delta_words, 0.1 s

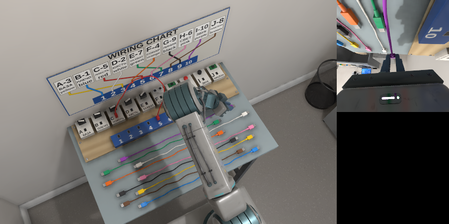R 275 1298 652, 68 71 20, -41 14 90, 14. Base. Camera 1358, 1 90 43, 100 -1 0

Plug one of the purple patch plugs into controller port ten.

R left 7 up 36 away 3 tipnear 12 cw 3 tipleft 8 close 14 B500500500
